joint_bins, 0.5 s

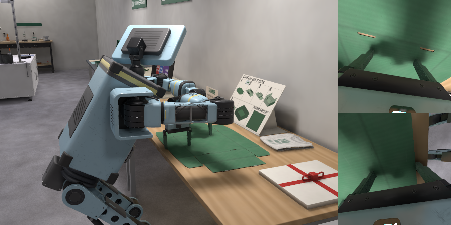R joints 120 12 -97 124 83 -85 22, 325 1 814, 3 0 -100, -100 1 -3, 110. L joints 118 36 -94 107 89 -73 -18, 489 97 816, 1 -21 -98, 100 2 0, 110. Torso joints 336. Base. Camera -182 -1409 1404, 30 91 -27, 95 -32 -1

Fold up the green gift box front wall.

130 128 131 128 132 126 128 255 128 128 128 128 128 128 128 255 128 128 128 128
